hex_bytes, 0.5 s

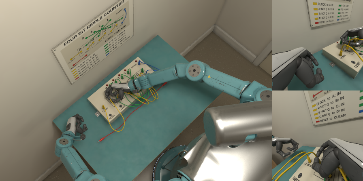R -140 1305 471, -51 55 -66, -80 -4 60, 0, tips 19 37 105, 20 53 107, 6 45 63. L -266 1326 356, 50 82 27, 47 0 -88, 4, tips 18 -33 106, 18 -61 108, 6 -44 74. Base. Camera 1387, 0 93 38, 100 0 0

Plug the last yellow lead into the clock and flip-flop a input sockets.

7708047F783369C83EFFF7F98118097FF7EB7F6800800800800800800800800800F48800800800800800800800800800800800800
